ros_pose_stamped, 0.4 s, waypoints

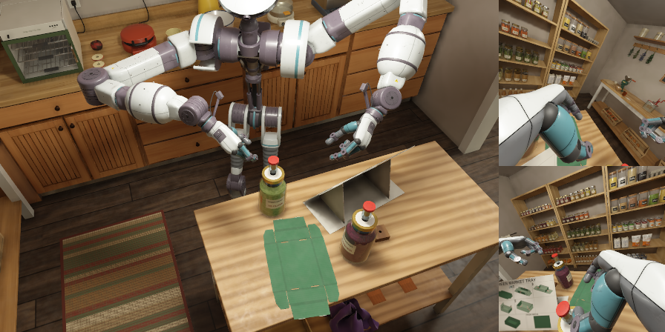R 506 87 388, -33 62 -71, 88 48 1, 36, tips 23 19 140, 23 97 141, 9 55 92. L 489 369 423, 18 -79 -58, -97 -22 1, 33, tips 21 -21 153, 22 -94 154, 9 -54 93. Base. Camera 1492 271 1417, -66 -13 -74, -17 98 -2
right_pose: {position: {x: 0.5059, y: 0.0868, z: 0.3877}, orientation: {x: -0.472, y: -0.795, z: -0.198, w: 0.325}}
right_gripper: {position: 0.0359}
right_thumb: {thumb_x: 0.0232, thumb_y: 0.0193, thumb_z: 0.1403}
right_index: {index_x: 0.0230, index_y: 0.0967, index_z: 0.1414}
right_middle: {middle_x: 0.0088, middle_y: 0.0546, middle_z: 0.0924}
left_pose: {position: {x: 0.4892, y: 0.3691, z: 0.4233}, orientation: {x: 0.697, y: -0.553, z: 0.354, w: 0.287}}
left_gripper: {position: 0.0328}
left_thumb: {thumb_x: 0.0213, thumb_y: -0.0213, thumb_z: 0.1530}
left_index: {index_x: 0.0215, index_y: -0.0945, index_z: 0.1544}
left_middle: {middle_x: 0.0085, middle_y: -0.0544, middle_z: 0.0928}
base: {forward: 0.0000, left: 0.0000, turn_left: 0.000}

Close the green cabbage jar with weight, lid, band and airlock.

finished: true
